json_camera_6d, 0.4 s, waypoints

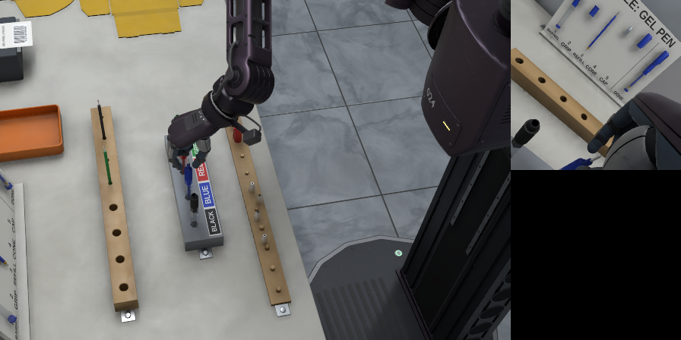R -117 -11 1268, -9 62 78, -97 12 -21, 7, tips 13 25 104, 13 53 105, 6 37 62, -9 34 55, -18 33 50. Base. Camera 1146, 6 -60 -80
{"arm": {"position": [-0.117, -0.011, 1.268], "rotation": [0.217, 0.779, -0.588, -0.972, 0.115, -0.206], "gripper": 0.007, "thumb": [0.013, 0.025, 0.104], "index": [0.013, 0.053, 0.105], "middle": [0.006, 0.037, 0.062], "ring": [-0.009, 0.034, 0.055], "little": [-0.018, 0.033, 0.050]}, "base": [0.000, 0.000, 0.000]}

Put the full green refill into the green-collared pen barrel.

{"arm": {"position": [-0.121, -0.026, 1.249], "rotation": [0.217, 0.779, -0.588, -0.972, 0.115, -0.206], "gripper": 0.008, "thumb": [0.013, 0.025, 0.104], "index": [0.012, 0.054, 0.105], "middle": [0.005, 0.037, 0.062], "ring": [-0.009, 0.034, 0.055], "little": [-0.017, 0.033, 0.049]}, "base": [0.000, 0.000, 0.000]}
